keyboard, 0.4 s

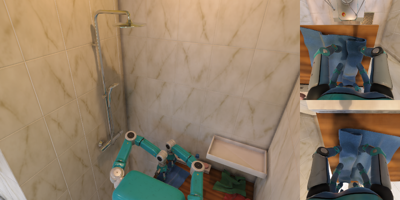R 171 1290 1165, 2 100 -1, 29 -1 -96, 55, tips 0 -34 123, 35 0 123, 0 34 123, -34 0 123. L 95 1292 1041, 4 100 -2, -96 3 -28, 56, tips 0 35 123, 34 0 123, 0 -34 123, -34 0 123. Base. Camera 1357, 0 49 87, 100 0 0

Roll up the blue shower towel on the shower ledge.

R> a2 r2 w1 k1 l3 L> a2 r1 k1 l3
